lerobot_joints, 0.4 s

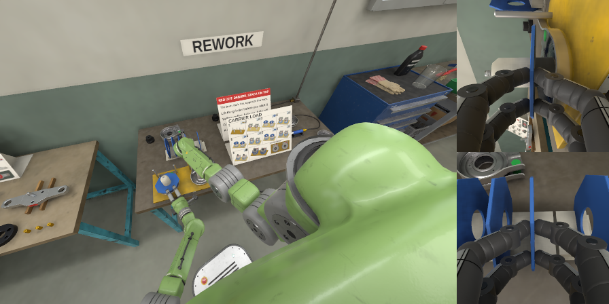R joints -7 15 42 23 141 48 -65, 749 -190 114, 67 -21 -71, -30 -95 0, 0, tips 18 -7 146, 18 7 146, -18 7 146, -18 -7 146. L joints -42 -2 9 55 58 56 -72, 552 7 59, 99 5 -13, -13 0 -99, 0, tips 18 6 146, 18 -8 146, -18 -7 146, -18 6 146. Torso joints 835. Base. Camera 96 -44 854, 49 -35 -80, -57 -82 0
{"right_j1.pos": -6.9, "right_j2.pos": 15.4, "right_j3.pos": 41.8, "right_j4.pos": 23.5, "right_j5.pos": 141.4, "right_j6.pos": 48.0, "right_j7.pos": -64.6, "right_grip.pos": 0, "right_thumb_x.pos": 18.2, "right_thumb_y.pos": -7.1, "right_thumb_z.pos": 146.0, "right_index_x.pos": 18.4, "right_index_y.pos": 7.0, "right_index_z.pos": 146.1, "right_middle_x.pos": -18.4, "right_middle_y.pos": 6.6, "right_middle_z.pos": 146.3, "right_ring_x.pos": -18.4, "right_ring_y.pos": -7.4, "right_ring_z.pos": 146.1, "left_j1.pos": -42.4, "left_j2.pos": -2.0, "left_j3.pos": 8.5, "left_j4.pos": 54.8, "left_j5.pos": 57.6, "left_j6.pos": 55.5, "left_j7.pos": -72.2, "left_grip.pos": 0, "left_thumb_x.pos": 18.3, "left_thumb_y.pos": 5.7, "left_thumb_z.pos": 146.1, "left_index_x.pos": 18.4, "left_index_y.pos": -8.1, "left_index_z.pos": 146.0, "left_middle_x.pos": -18.4, "left_middle_y.pos": -7.5, "left_middle_z.pos": 146.0, "left_ring_x.pos": -18.4, "left_ring_y.pos": 6.5, "left_ring_z.pos": 146.1, "t1.pos": 835.4, "forward.pos": 0.0, "left.pos": 0.0, "turn_left.pos": 0.0}

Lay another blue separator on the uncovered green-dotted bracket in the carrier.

{"right_j1.pos": -6.9, "right_j2.pos": 14.3, "right_j3.pos": 43.7, "right_j4.pos": 24.0, "right_j5.pos": 141.7, "right_j6.pos": 49.4, "right_j7.pos": -65.9, "right_grip.pos": 0, "right_thumb_x.pos": 18.2, "right_thumb_y.pos": 8.4, "right_thumb_z.pos": 137.8, "right_index_x.pos": 18.4, "right_index_y.pos": -16.4, "right_index_z.pos": 133.0, "right_middle_x.pos": -18.4, "right_middle_y.pos": -17.5, "right_middle_z.pos": 132.4, "right_ring_x.pos": -18.4, "right_ring_y.pos": 16.1, "right_ring_z.pos": 132.6, "left_j1.pos": -42.4, "left_j2.pos": -2.2, "left_j3.pos": 8.6, "left_j4.pos": 55.0, "left_j5.pos": 57.8, "left_j6.pos": 55.4, "left_j7.pos": -72.4, "left_grip.pos": 0, "left_thumb_x.pos": 18.3, "left_thumb_y.pos": -7.3, "left_thumb_z.pos": 139.6, "left_index_x.pos": 18.4, "left_index_y.pos": 10.8, "left_index_z.pos": 135.5, "left_middle_x.pos": -18.4, "left_middle_y.pos": 11.0, "left_middle_z.pos": 136.0, "left_ring_x.pos": -18.4, "left_ring_y.pos": -11.0, "left_ring_z.pos": 137.1, "t1.pos": 835.5, "forward.pos": 0.0, "left.pos": 0.1, "turn_left.pos": 0.0}
